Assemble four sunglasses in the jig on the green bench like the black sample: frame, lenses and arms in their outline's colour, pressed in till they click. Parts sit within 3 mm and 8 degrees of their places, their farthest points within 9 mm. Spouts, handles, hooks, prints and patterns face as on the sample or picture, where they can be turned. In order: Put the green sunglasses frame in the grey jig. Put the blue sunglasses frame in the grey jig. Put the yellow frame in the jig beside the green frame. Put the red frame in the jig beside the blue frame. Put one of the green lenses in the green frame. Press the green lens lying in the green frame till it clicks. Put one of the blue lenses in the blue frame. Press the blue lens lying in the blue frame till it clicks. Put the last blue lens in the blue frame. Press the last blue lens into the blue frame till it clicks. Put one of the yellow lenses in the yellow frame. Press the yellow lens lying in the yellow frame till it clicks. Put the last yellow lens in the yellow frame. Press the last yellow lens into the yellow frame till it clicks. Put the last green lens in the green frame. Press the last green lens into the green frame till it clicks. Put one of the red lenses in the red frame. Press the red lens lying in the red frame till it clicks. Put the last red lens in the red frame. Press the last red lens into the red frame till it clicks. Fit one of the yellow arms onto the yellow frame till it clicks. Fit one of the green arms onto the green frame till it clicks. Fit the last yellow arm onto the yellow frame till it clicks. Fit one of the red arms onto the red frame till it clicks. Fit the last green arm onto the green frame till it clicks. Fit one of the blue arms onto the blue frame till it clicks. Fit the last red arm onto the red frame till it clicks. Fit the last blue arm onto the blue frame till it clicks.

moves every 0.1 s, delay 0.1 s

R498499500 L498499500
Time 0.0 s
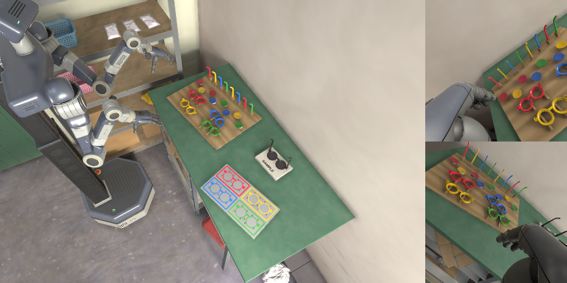C556 R423761442500600500585500553096t515488623i521606624m504606625r487607622l472604602e363773408 L436741526500600500415500447096t515512623i521394624m504394625r487393622l472396602e363745496

B501498499
B504492497
B508485494
B511477491
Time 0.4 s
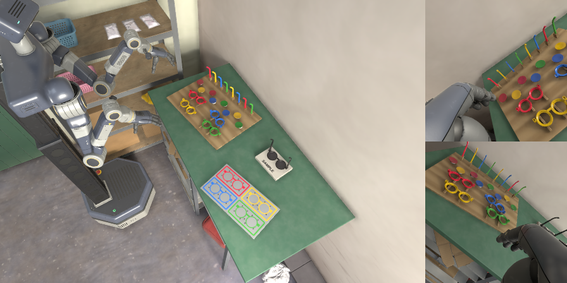C556 R425761440500600500585500552096t515488623i521606624m504606625r487607622l472604602e366773405 L439741524500600500415500448096t515512623i521394624m504394625r487393622l472396602e366745494

B515469489
R502501497 L502500497 B518463486
B521457483
B523452481
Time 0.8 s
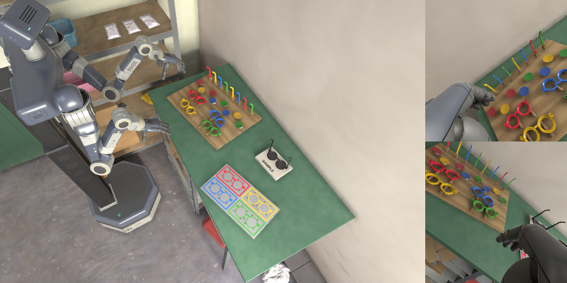C556 R440761426500600500588500548096t515488623i521606624m504606625r487607622l472604602e379773393 L458741509500600500413500451096t515512623i521394624m504394625r487393622l472396602e383745482

B525448480
B526444479
B527441478
B528440477
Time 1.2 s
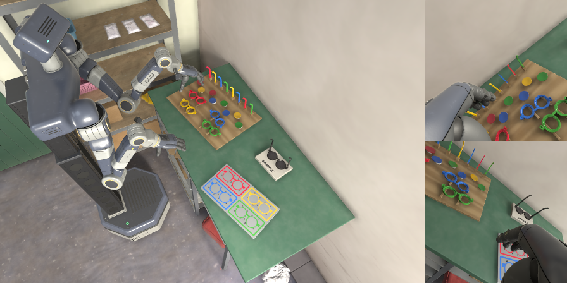C556 R460761402500600500591500542096t515488623i521606624m504606625r487607622l472604602e397773374 L484741484500600500410500457096t515512623i521394624m504394625r487393622l472396602e407745463

B529439476
B529439477
B529440477
B528442478
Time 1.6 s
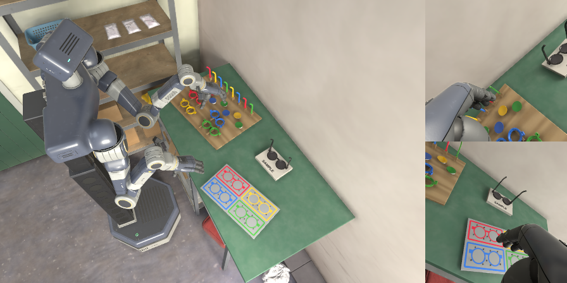C556 R481761375500600500593500536096t515488623i521606624m504606625r487607622l472604602e416773352 L511741455500600500407500464096t515512623i521394624m504394625r487393622l472396602e432745439

B526445479
B524450481
B522455482
B519460484
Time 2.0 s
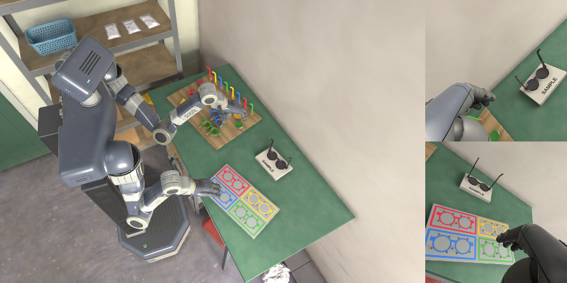C556 R497761351500600500595500530096t515488623i521606624m504606625r487607622l472604602e431773332 L531741429500600500405500470096t515512623i521394624m504394625r487393622l472396602e452745418

B516466487
B513472490
B510480492
B506487495
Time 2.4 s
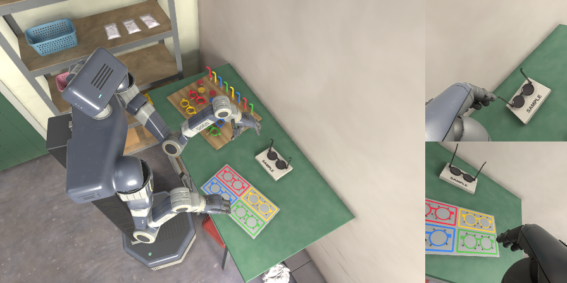C556 R505761337500600500596500527096t515488623i521606624m504606625r487607622l472604602e438773321 L542741414500600500404500473096t515512623i521394624m504394625r487393622l472396602e463745406

hold
hold
hold
hold
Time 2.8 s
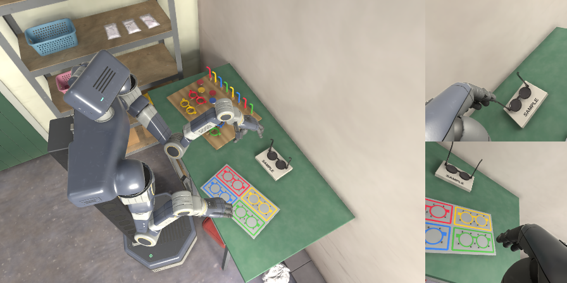C556 R505761337500600500596500526096t515488623i521606624m504606625r487607622l472604602e439773320 L542741413500600500404500473096t515512623i521394624m504394625r487393622l472396602e464745405

hold
hold
hold
hold
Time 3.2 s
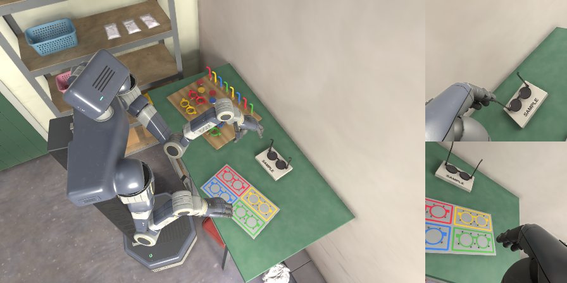C556 R506761336500600500596500526096t515488623i521606624m504606625r487607622l472604602e439773319 L543741412500600500404500473096t515512623i521394624m504394625r487393622l472396602e464745405

hold
hold
hold
R499500500
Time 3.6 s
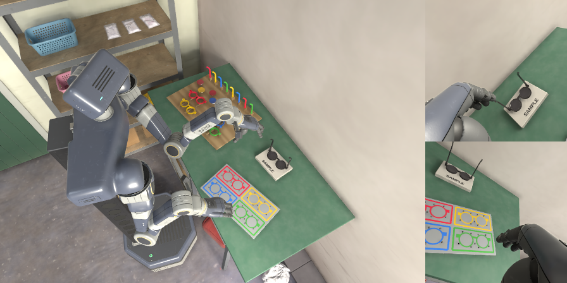C556 R506761336500600500596500526096t515488623i521606624m504606625r487607622l472604602e439773319 L543741413500600500404500473096t515512623i521394624m504394625r487393622l472396602e464745405

R500500498
R502500497499499500500
R503500496e502495482
R504499495499498501500e504494478
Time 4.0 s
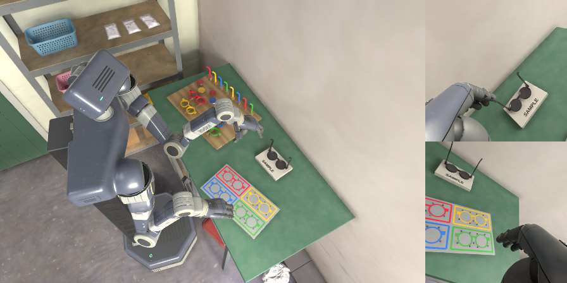C556 R507761335500600499596501527096t515488623i521606624m504606625r487607622l472604602e439772316 L543741413500600500404500473096t515512623i521394624m504394625r487393622l472396602e464745405

R506499492498498501500e506492476
R508499490498498501500e506490473
R509498489498498501500e506488469
R510496487498498501500e507484467
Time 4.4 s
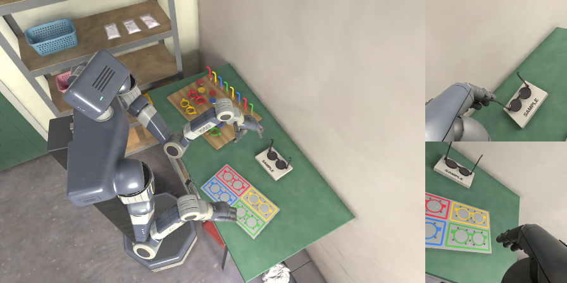C556 R511761330498600496595503530096t515488623i521606624m504606625r487607622l472604602e442767304 L543741413500600500404500473096t515512623i521394624m504394625r487393622l472396602e464745405

R511494486e508481465
R512491485499499501500e509477464
R512488484498499501500e510473464
R513485484e510470465
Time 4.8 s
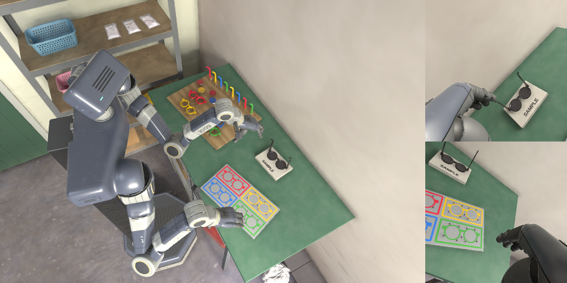C556 R517757323496600494595506532096t515488623i521606624m504606625r487607622l472604602e446757288 L543741413500600500404500473096t515512623i521394624m504394625r487393622l472396602e464745405

R513482485500500501500e511467467
R513478486500501501500e512463469
R514475488e511461472
R514473490500501499500e510459475
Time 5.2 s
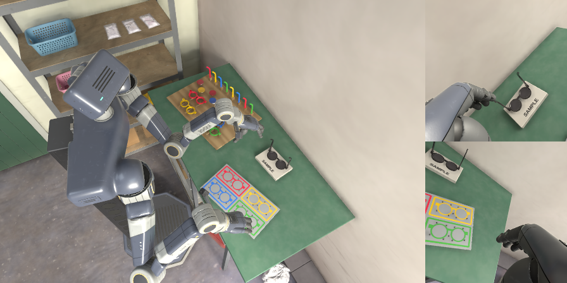C556 R523748316495600493595507531096t515488623i521606624m504606625r487607622l472604602e452741274 L543741413500600500404500473096t515512623i521394624m504394625r487393622l472396602e464745405

R513470492501502499500e510458478
R512468494502502499500e510460483
R511468497e509460486
R510468500501502498500e506460488
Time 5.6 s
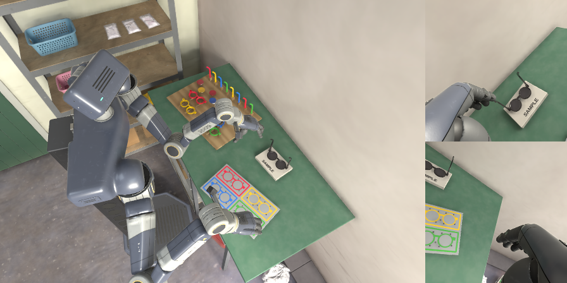C556 R530735314495600495595506529096t515488623i521606624m504606625r487607622l472604602e456722265 L543741413500600500404500473096t515512623i521394624m504394625r487393622l472396602e464745405

R509468502502502498500e506463492
R508470503502501498500e506467495
R506473504502501498500e505472497
R504476505502501498500e504475499
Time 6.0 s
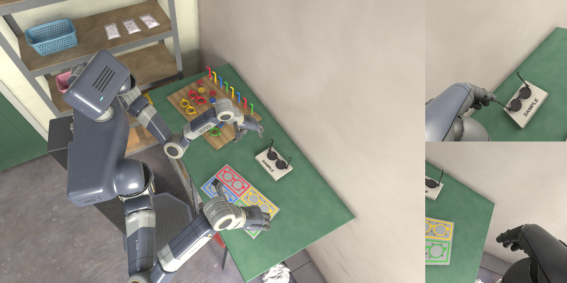C556 R534722315498600498596502527096t515488623i521606624m504606625r487607622l472604602e458707263 L543741413500600500404500473096t515512623i521394624m504394625r487393622l472396602e464746405

R503479505e503480499
R502484505501501499500e503483500
R501489504e503490500
R500494502e501495500
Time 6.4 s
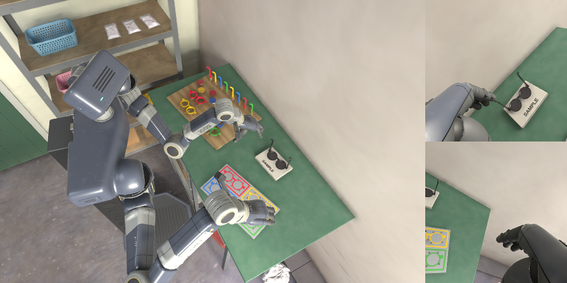C556 R536714317500600500597500526096t515488623i521606624m504606625r487607622l472604602e459699263 L543741413500600500404500473096t515512623i521394624m504394625r487393622l472396602e464745405

hold
R498499501
R498499501
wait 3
R497499502
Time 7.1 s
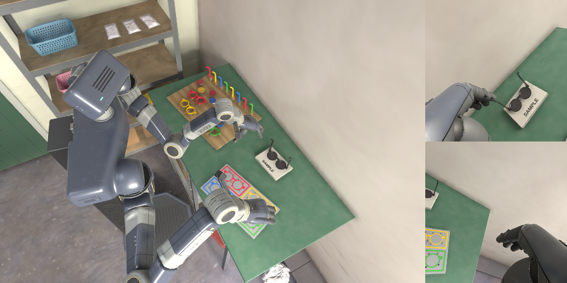C556 R536714317500600500597501526096t515488623i521606624m504606625r487607622l472604602e459698263 L543741413500600500404500473096t515512623i521394624m504394625r487393622l472396602e464745405

hold
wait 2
L499499501
L500497502500501499500
L502494503500502498500
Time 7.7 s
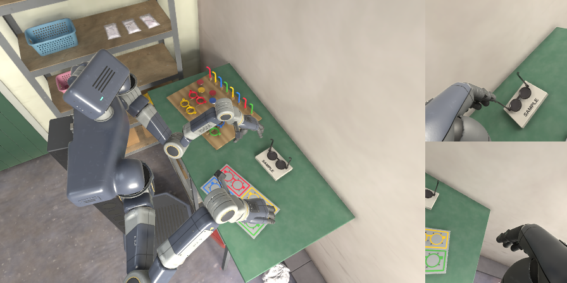C556 R535714317500600500597501526096t515488623i521606624m504606625r487607622l472604602e459698263 L543741413500600500403500474096t515512623i521394624m504394625r487393622l472396602e464745405

L505490505500503497500e507498509
L507487507500504496500e510498514
L509485510500506495500e511497516
L510481511500507494500e512497519
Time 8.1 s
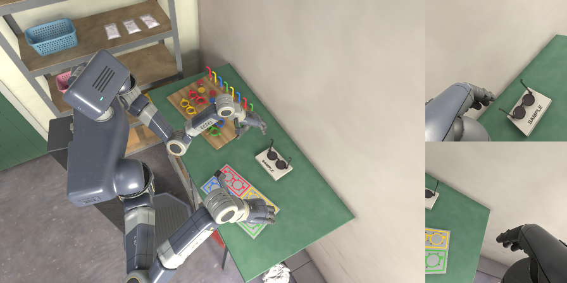C556 R535714317500600500597501526096t515488623i521606624m504606625r487607622l472604602e459698263 L547736415506600500402506480096t515512623i521394624m504394625r487393622l472396602e467744410

L510478512500508493500e514496523
L510477514502509492500e514495526
R498498501 L510476517503510492500e513495530
L508475518504512492500e513494534
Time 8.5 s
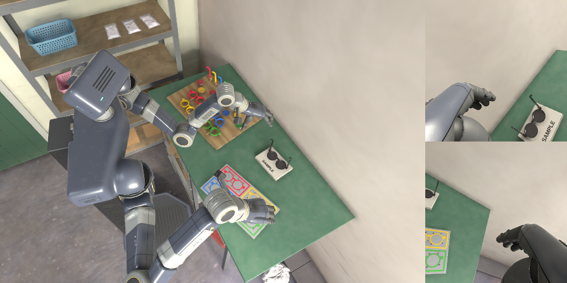C556 R535714317500600500597500526096t515488623i521606624m504606625r487607622l472604602e459698263 L553726421517599502402517494096t515512623i521394624m504394625r487393622l472396602e473742422

L507476520505512492500e511493538
L505478521506513493500e509493542
L502480522507514493500e506492545
L499484523508514494500e502492547
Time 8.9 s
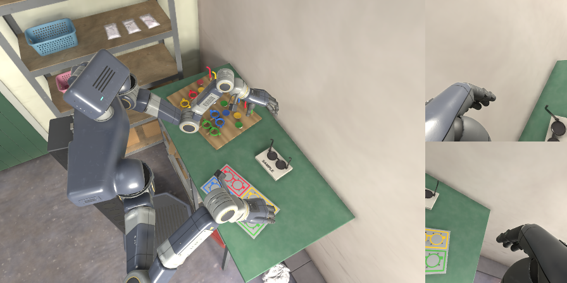C556 R535714317499600500597501526096t515488623i521606624m504606625r487607622l472604602e459698263 L556716431529596507405527517096t515512623i521394624m504394625r487393622l472396602e477739440

L496488524509514496500e499491549
L493493525510514498500e495490550
L491499526510514500500e489491550
L488505527509513501500e484490550
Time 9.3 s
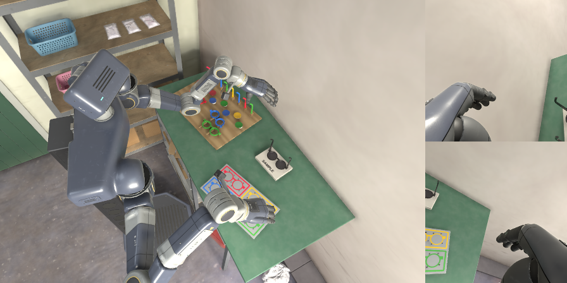C556 R535714317500600500597500526096t515488623i521606624m504606625r487607622l472604602e459698263 L554713442534593515412526541096t515512623i521394624m504394625r487393622l472396602e475735462

L484511528508513503500e480490549
L481514529507513505500e476489547
L478518529505512507500e472489544
L475522529504511508500e468490541
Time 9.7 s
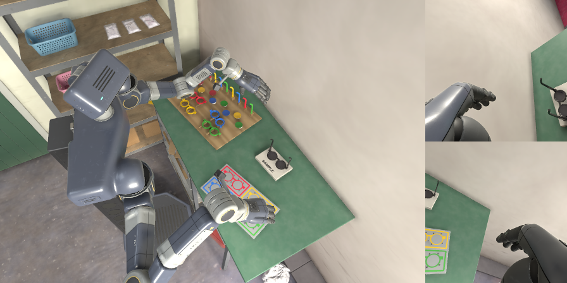C556 R535714317500600500597501526096t515488623i521606624m504606625r487607622l472604602e459698263 L548718453532593520420515558096t515512623i521394624m504394625r487393622l472396602e467732479

L472524529502509509500e466489538
L470524529500508509500e464488534
L468524527499507509500e464490528
L467523524497506510500e464490524
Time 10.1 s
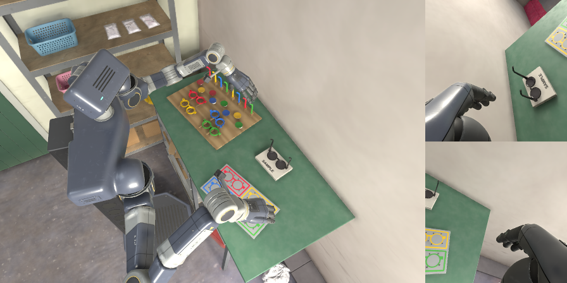C556 R535714317500600500597501526096t515488623i521606624m504606625r487607622l472604602e459698263 L533731467520596518428502569096t515512623i521394624m504394625r487393622l472396602e447726499

L467522522496505509500e465490520
L469520520495503508500e467491516
L470517517494502508500e470491513
L472515515494502507500e473492510
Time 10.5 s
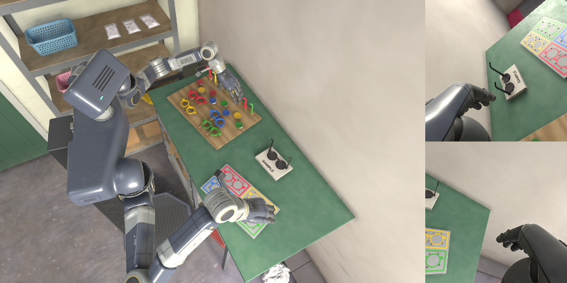C556 R535714317500600500597501526096t515488623i521606624m504606625r487607622l472604602e459698263 L519740475509599510432498573096t515512623i521394624m504394625r487393622l472396602e432722506

L475513513495501506500e475493508
L478510510495500504500e478493506
L482507507495500503500e482495504
L486505505497500503500e489497502
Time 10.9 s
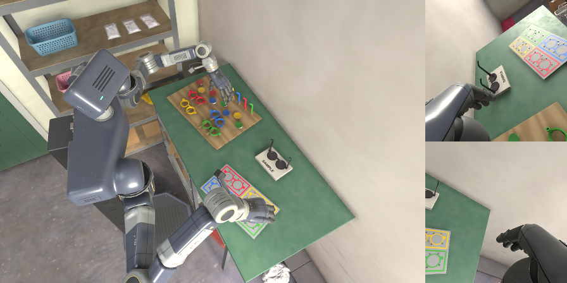C556 R535714317500600500597501526096t515488623i521606624m504606625r487607622l472604602e459698263 L509745479502600502433500574096t515512623i521394624m504394625r487393622l472396602e421719509

L490504504498500502500e494498501
L495502501499500501500
L498500500
hold
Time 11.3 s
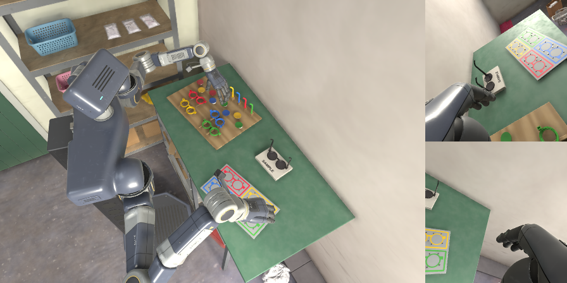C556 R535714317500600500597501526096t515488623i521606624m504606625r487607622l472604602e459698263 L507746480500600500433500574096t515512623i521394624m504394625r487393622l472396602e419719509

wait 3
L498499500
hold
L498499500
hold
hold
R499500500 L499500500
R499504500e500505500 L499504500e501504500
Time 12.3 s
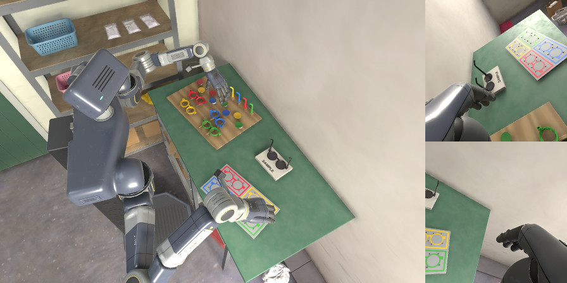C556 R535714317500600500597501526096t515488623i521606624m504606625r487607622l472604602e459698263 L506746480500600500433500574096t515512623i521394624m504394625r487393622l472396602e419719509

R499511500e500512500 L499511500e501511500
R498517499e500518500 L499517500e501517500
R499521500e500522500 L499521500e500521500
R499525500e500525500 L499526500e500525499
